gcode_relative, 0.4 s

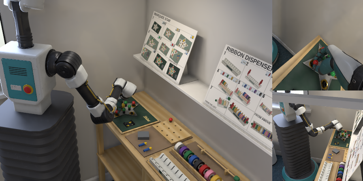R 453 -279 52, 0 -1 -100, 59 81 0, 15, tips 15 30 124, 23 60 125, 6 61 125, -10 43 57, -21 41 52. Base. Camera -1188 -743 1160, 85 18 -49, 21 -98 1

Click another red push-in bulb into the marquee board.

G91 G1 X-1.3 Y0.4 Z-11.6 A0.0 B0.0 C0.0 S0.3
M100 (thumb) 1.5 10.5 -3.6
M100 (index) -0.4 -4.8 -1.0
M100 (middle) -0.5 -3.6 -1.1
